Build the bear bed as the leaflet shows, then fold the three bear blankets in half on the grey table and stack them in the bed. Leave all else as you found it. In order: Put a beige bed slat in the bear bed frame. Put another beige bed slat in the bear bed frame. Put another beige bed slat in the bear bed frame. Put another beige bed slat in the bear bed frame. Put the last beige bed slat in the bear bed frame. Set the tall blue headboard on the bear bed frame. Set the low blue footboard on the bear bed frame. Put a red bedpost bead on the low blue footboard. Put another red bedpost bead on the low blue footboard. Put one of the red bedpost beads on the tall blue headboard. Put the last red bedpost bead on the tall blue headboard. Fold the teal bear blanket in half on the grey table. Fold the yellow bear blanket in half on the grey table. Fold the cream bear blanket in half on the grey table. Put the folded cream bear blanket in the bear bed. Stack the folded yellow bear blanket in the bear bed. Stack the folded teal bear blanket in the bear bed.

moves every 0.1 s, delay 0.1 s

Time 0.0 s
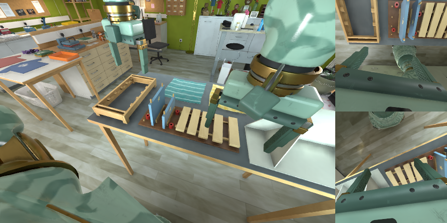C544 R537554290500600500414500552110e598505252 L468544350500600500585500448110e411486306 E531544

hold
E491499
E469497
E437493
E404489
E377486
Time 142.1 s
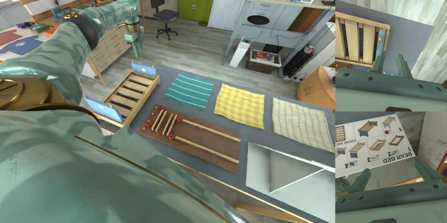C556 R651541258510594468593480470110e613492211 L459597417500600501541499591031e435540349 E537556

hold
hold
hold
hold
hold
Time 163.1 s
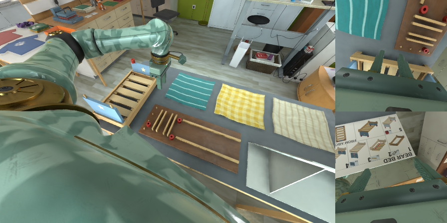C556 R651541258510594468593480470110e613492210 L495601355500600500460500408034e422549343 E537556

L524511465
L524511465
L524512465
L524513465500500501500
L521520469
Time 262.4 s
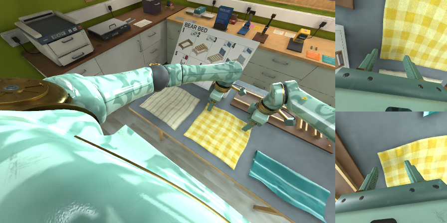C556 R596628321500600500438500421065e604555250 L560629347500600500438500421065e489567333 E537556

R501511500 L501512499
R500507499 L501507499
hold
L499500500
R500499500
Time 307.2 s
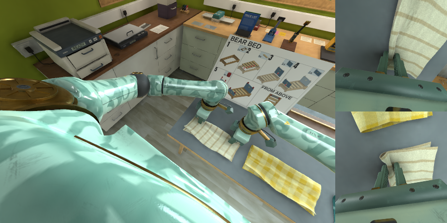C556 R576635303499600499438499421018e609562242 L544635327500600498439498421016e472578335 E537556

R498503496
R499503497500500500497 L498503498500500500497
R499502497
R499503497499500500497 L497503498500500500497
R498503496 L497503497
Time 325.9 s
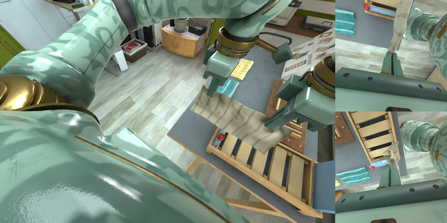C556 R563565287500600500439500421003e618523237 L532565311500600500439500421002e473526345 E537556

B508444500
B507449499
B506455499
B505462500
B504470500
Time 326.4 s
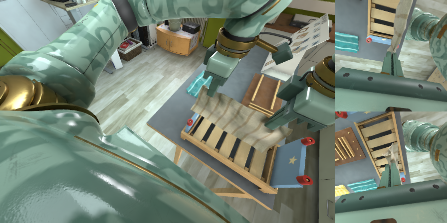C556 R563565287500600501439500421003e615523239 L532565311500600500439500421002e470526347 E537556

B503479500
B502489500
hold
hold
hold
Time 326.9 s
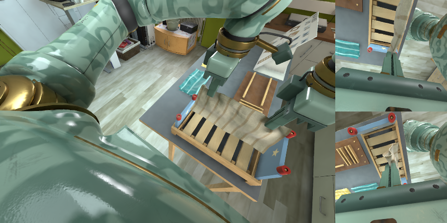C556 R563565287500600501439500421003e615523239 L532565311499600500439500421002e470526347 E537556

hold
hold
hold
hold
hold
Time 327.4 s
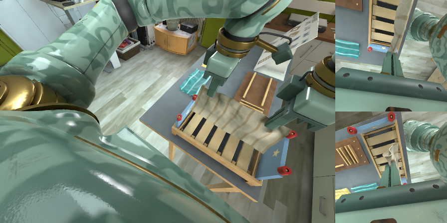C556 R563565287500600501439500421003e615523238 L532565311500600500439500421002e470526347 E537556

hold
hold
hold
hold
hold
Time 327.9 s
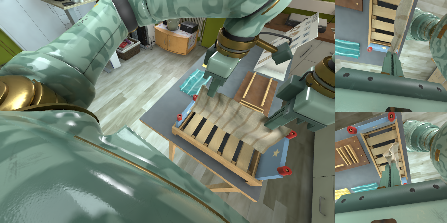C556 R563565287500600500439500421003e615523238 L532565311500600500439500421002e470526347 E537556

hold
R499502499 L499502499
R499504498 L499504498
R498508497 L498508496
R498512495 L497512494
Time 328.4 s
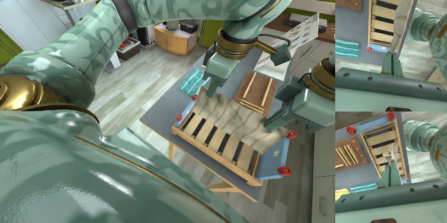C556 R563566287500600501439500421003e616525238 L532567311500600500439500421002e471527347 E537556

R497516494 L496516493
R497518494500499500500 L496518493500499500500
R497519494 L496519493
R496519493 L496518493
R496519493 L495518492
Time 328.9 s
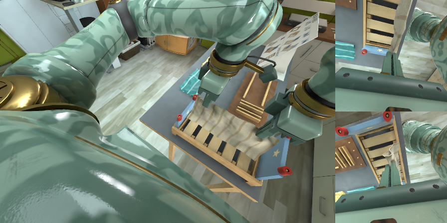C556 R562575284500600501439501421003e617530238 L530575308500600500439500421002e470533348 E537556

R496518493 L495518492e500517500
R496519493499499500500 L496519493
R497519495 L496519493
R498519496 L497519494500499500500
R499519496 L498519496
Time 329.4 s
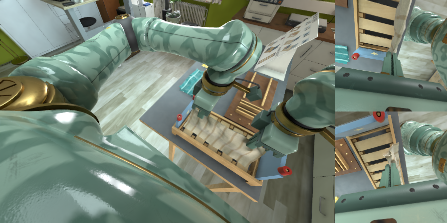C556 R560585281500600500440500420003e617536237 L528585304500600500439500421002e470541347 E537556

R499520498 L499520498
R501520501 L500520501
R503519505 L502519505e497519497
R505517508 L505518508e497518497
R507515510 L507516510e499517496
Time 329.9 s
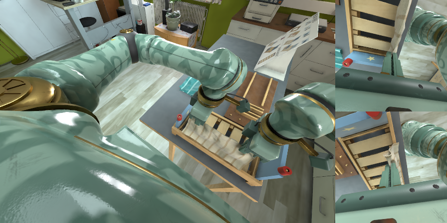C556 R560596281500600500440500420003e617543237 L528596304500600500440500420002e469550346 E537556

R508514511 L508514511
R509513512 L508513512
R509513512 L508513512
R508513511 L509514512
R508513512 L509513512
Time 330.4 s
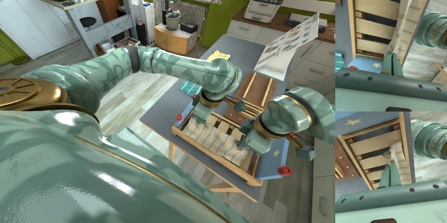C556 R565604288500600499440500420003e616547237 L532604310500600499440499420002e469558345 E537556

R509513512 L508513512
R509512512 L508513513
R509512512 L509513513
R509512513 L509512512
R509513513 L509512512
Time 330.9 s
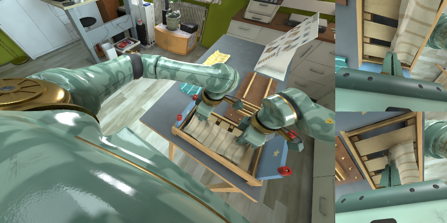C556 R570612295500600499440500420003e614551239 L538612318500600499440500420002e470564342 E537556

R509512512 L509512513
R508511511 L508511512
R507509510 L507509510
R505506507 L505506506
R502503504 L502504504
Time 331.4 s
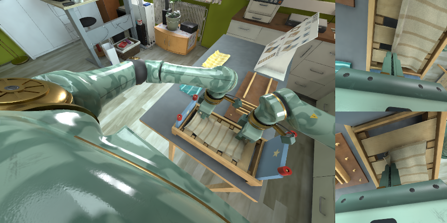C556 R574618301500600499440500420003e613553240 L542618323500600499440500420002e471567340 E537556

R501501501
R500500500
hold
L500500500
R500500499500500500538 L500500500500500500538
R500499500 L501499500
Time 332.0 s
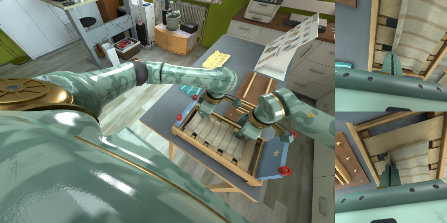C556 R575619302500600500440500420003e612554241 L543619324500600500440500420002e471568340 E537556

R501498501 L501498501
R502495503 L502495503e502500499
R503492504 L503492504
R503488505 L503488504
R503485504 L503484503
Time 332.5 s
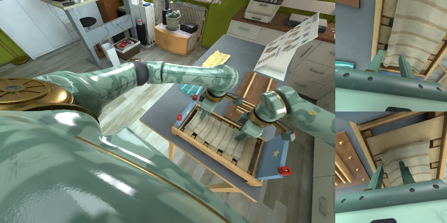C556 R576617303500600500440500420041e612553241 L544617326500600500440500420040e472568340 E537556

R502483502 L502483502
R500482500 L501482500
R499485499 L499485499
R499490498 L498489498
R499494499
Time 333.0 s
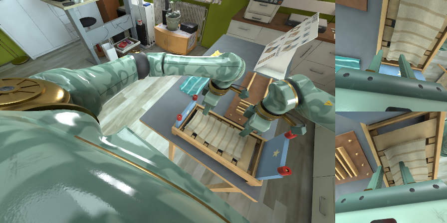C556 R577609304500600500440500420041e613548242 L545609327500600500440500420040e473562342 E537556

L500498499
hold
R500500499
R500499499 L499499500
R500496499 L499495500
R499490500 L500490500
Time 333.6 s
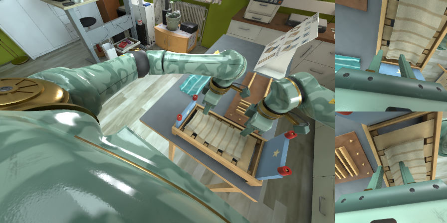C556 R577607304500600500440500420041e613547242 L544607326500600500440500420040e473560343 E537556

R499481500 L500482500
R500474500 L500474499
R500471499 L500470499
R500471499 L500471499
R500478500 L500478499e503487502
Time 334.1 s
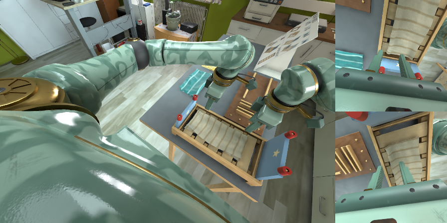C556 R577595304500600500440500420041e614539242 L544595326500600500440500420040e475550345 E537556

R500487500 L500487500
R500494500 L500494500
hold
hold
hold
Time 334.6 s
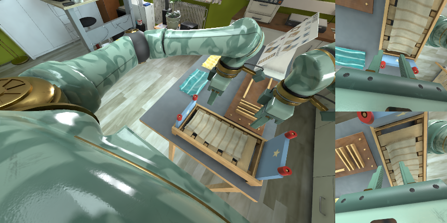C556 R577590304500600500440500420041e614537242 L544590326500600500440500420040e475548345 E537556

B500502500
B499507500
B498513500
B497521501
B496528501
B496534501
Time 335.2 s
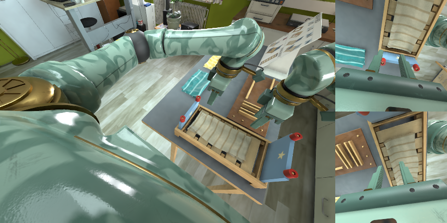C556 R577590304500600500440500420041e614537242 L544590327500600500440500420040e474548346 E537556

B495540501
B494545502
R498499500 B493548502
B493551502
B493553502
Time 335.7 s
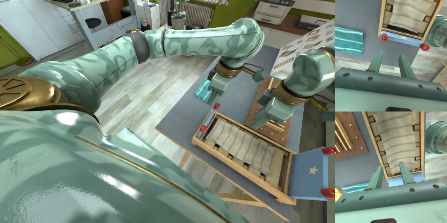C556 R577590304500600500440500420041e614537242 L544590326500600500440500420040e475548345 E537556

B493555502
B493554502
B493553502
B493551502
B494548502
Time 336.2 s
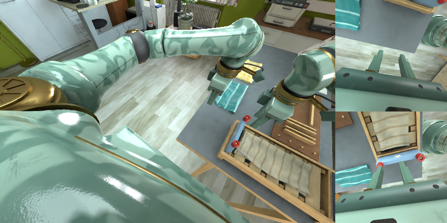C556 R577590304500600500440500420041e614537242 L545590326500600500440500420040e475548345 E537556

B495544501
B495539501
B495534501
B496528501
B497520501
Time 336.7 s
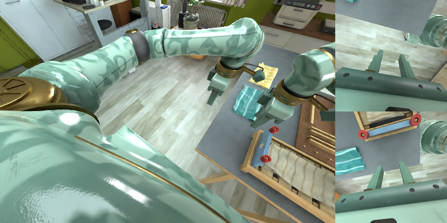C556 R577590304500600500440500420041e613537243 L545590326500600500440500420040e474548346 E537556

B498513501
B499506500
B500503497
B500504492
B500508486
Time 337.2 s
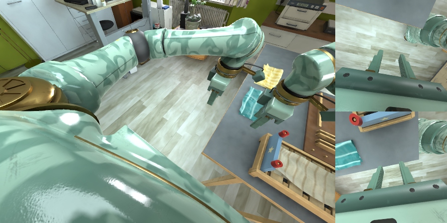C556 R577590304500600500440500420041e614537242 L544590326500600500440500420040e475548346 E537556

B500511479
B500515472
B500518465
B501521459
B501524453
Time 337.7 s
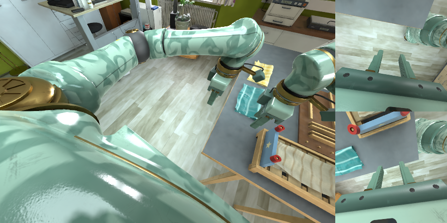C556 R577590304500600500440500420041e614537242 L544590326500600500440500420040e475548345 E537556

B501527447
B500530442
B501532438
B501534433
B502536429
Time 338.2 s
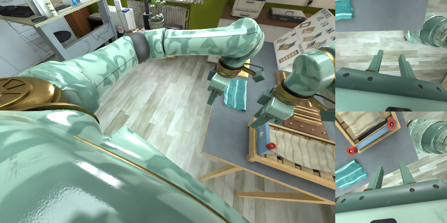C556 R577590304500600500440500420041e614537242 L544590326500600500440500420040e475548345 E537556

B502539425
B502540423
B501541420
B502542418
B502543416
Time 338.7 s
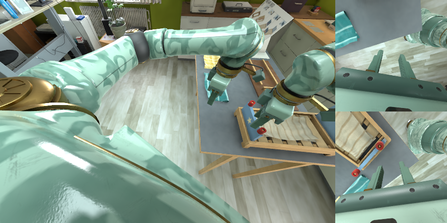C556 R577590304500600500440500420041e614537242 L544590326500600500440500420040e475548345 E537556

B502544415
B502544415
B503544415
B503543416
B502542418
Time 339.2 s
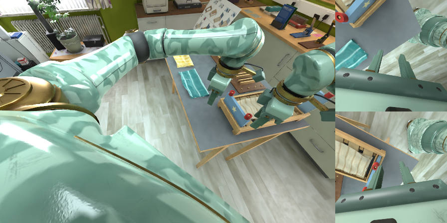C556 R577590304500600500440500420041e613537240 L545590326500600500440500420040e477548347 E537556

B502541420
B502541421
B501539424
B501537429
B501535432
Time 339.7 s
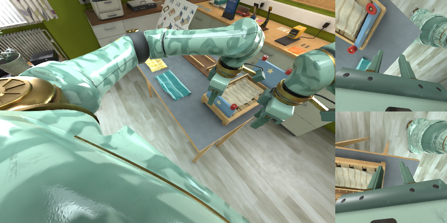C556 R577590304500600500440500420041e614537242 L545590326500600500440500420040e475548345 E537556

B501533436
B501531440
B501528446
B501525451
B500522457
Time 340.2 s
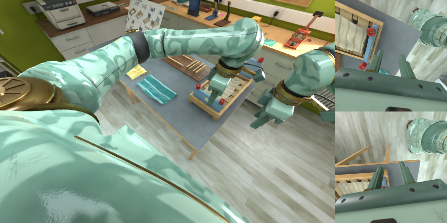C556 R577590304500600500440500420041e614537241 L545590326500600500440500420040e476548346 E537556

B500519463
B500516470
B500512477
B500509483
B500505489
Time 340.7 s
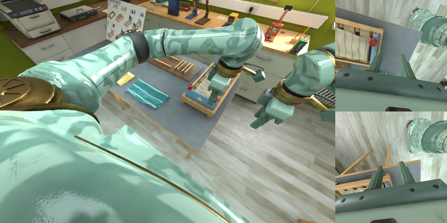C556 R577590304500600500440500420041e614537242 L545590326500600500440500420040e475548345 E537556

B500502496
B500503500
B500507500
B500512499
B501517500
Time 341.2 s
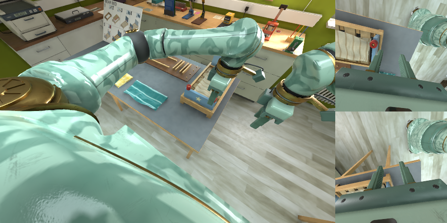C556 R576590304500600500440500420041e614537242 L544590327500600500440500420040e475548346 E537556

B501522500
B501527499
B501531499
B501535499
B501539499
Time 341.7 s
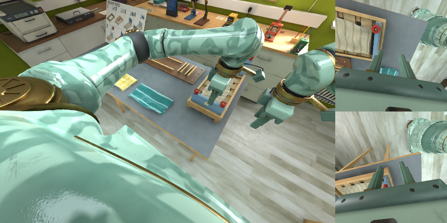C556 R577590304500600500440500420041e612537243 L544590326500600500440500420040e473548347 E537556

B501543499
B501547499
B501550499
B501553499
B502555499
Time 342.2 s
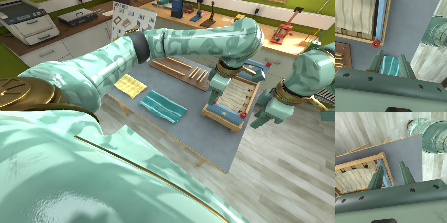C556 R577590304500600500440500420041e614537242 L544590326500600500440500420040e475548345 E537556

B502557498
B502559498
B501561498
B501562499
B502564499
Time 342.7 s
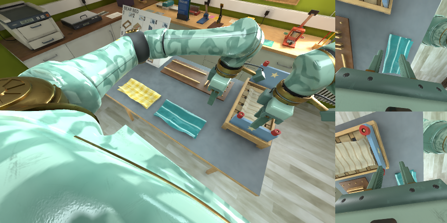C556 R577590304500600500440500420041e614537242 L544590326500600500440500420040e475548345 E537556

B502564498
B502564498
B502563499
B502563499
B501562498
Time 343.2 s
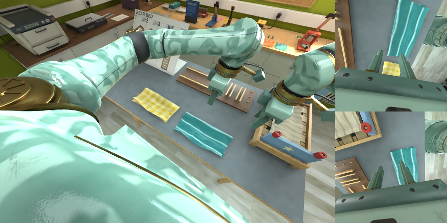C556 R577590304500600500440500420041e611537244 L544590326500600500440500420040e472548347 E537556

B501560498
B502558499
B502556499
B501554498
B501551498
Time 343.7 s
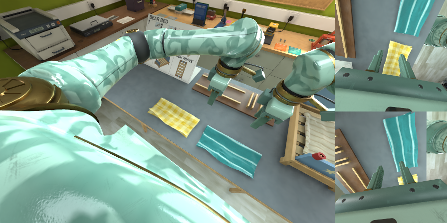C556 R577590304500600500440500420041e614537242 L544590326500600500440500420040e475548345 E537556

B501548499
B501545499
B501541499
B501536499
B501533499
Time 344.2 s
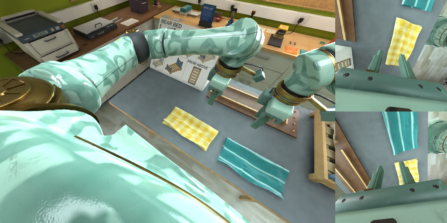C556 R577590304500600500440500420041e613537243 L545590326500600500440500420040e474548346 E537556

B501528499
B501524500
B501519500
B500514500
B500509500
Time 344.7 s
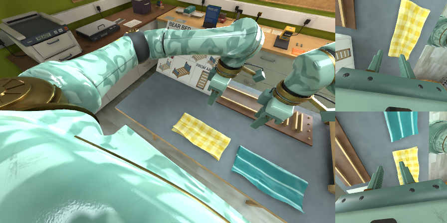C556 R577590304500600500440500420041e614537242 L545590326500600500440500420040e475548345 E537556

B500505500
hold
hold
hold
hold
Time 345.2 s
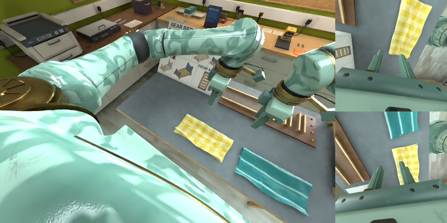C556 R577590304500600500440500420041e614537242 L544590326500600500440500420040e475548345 E537556

hold
R498504500 L498504500
R496509500 L496509500
R492517501 L491517501
R488525501500499500500 L487525502500499500500
R485531501 L485532502
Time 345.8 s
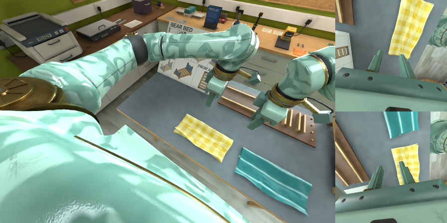C556 R575594304500600500440500420041e613539243 L543594327500600500440500420040e473551345 E537556

R484535502501499500500 L484537502500499500500
R484538501 L484539501e481530494
R486538501500499501500 L485538501500499500500e483529492
R491535501 L490535501500499501500
R496531500499499501500 L495531500499500501500
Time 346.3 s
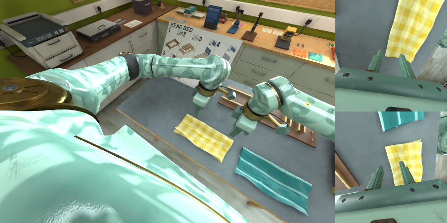C556 R567614305500600500441499419041e609552246 L535614328500600499441500419040e463565343 E537556

R499522499 L498523499
R500513499 L499514499
R499505499
L500501500
hold
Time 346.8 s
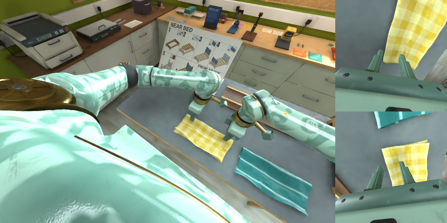C556 R566624305499600498442498419041e607558247 L533625328499600498441498419040e462572340 E537556

hold
R500502500 L500501499
R500504500 L499504500
R501508501 L499508500500500501500
R501512502 L499512501
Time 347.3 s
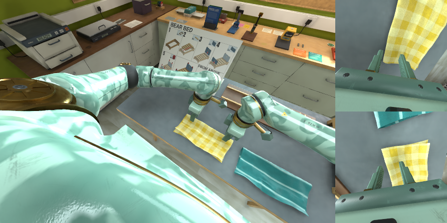C556 R566626305499600499442498419041e606559247 L533626328499600498442498419040e462573340 E537556

R500514501 L499514500
R499513500 L499513500500499500500
R500510500500501500500 L499509500
R500506500 L500506500
hold
